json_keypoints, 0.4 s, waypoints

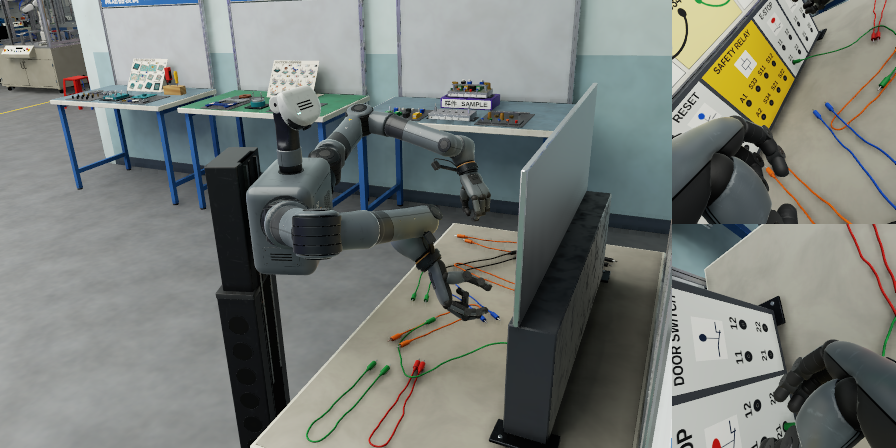R 544 -239 205, 97 5 -23, -17 -55 -82, 36, tips 17 21 124, 26 73 125, 6 73 125, -13 40 67. L 526 276 190, 0 0 -100, -52 85 0, 15, tips 18 -25 108, 26 -68 109, 6 -44 75, -13 -40 67. Base. Camera 493 -1497 921, -20 90 -39, 98 19 -6
{"right": {"points": [427.1, -244.8, 233.1, 548.5, -224.1, 227.9, 538.8, -254.8, 181.9], "thumb": [17.1, 20.6, 123.5], "index": [25.9, 73.0, 124.9], "middle": [5.6, 73.4, 124.8], "ring": [-13.1, 40.1, 66.8]}, "left": {"points": [526.2, 275.7, 309.7, 516.8, 290.4, 189.7, 534.7, 260.9, 189.6], "thumb": [17.6, -24.9, 107.8], "index": [25.9, -67.7, 109.2], "middle": [5.6, -44.3, 75.1], "ring": [-13.1, -40.4, 66.6]}, "base": [0.0, 0.0, 0.000]}

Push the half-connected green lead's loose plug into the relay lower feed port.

{"right": {"points": [426.5, -241.9, 231.6, 547.9, -221.1, 226.4, 538.2, -251.8, 180.4], "thumb": [17.0, 20.6, 123.5], "index": [26.0, 72.8, 124.8], "middle": [5.6, 73.3, 124.8], "ring": [-13.2, 40.1, 66.3]}, "left": {"points": [485.5, 147.7, 268.1, 472.8, 160.5, 148.2, 498.2, 136.8, 148.0], "thumb": [17.5, -24.9, 107.8], "index": [25.6, -67.9, 109.3], "middle": [5.6, -44.3, 74.3], "ring": [-13.2, -40.5, 66.4]}}
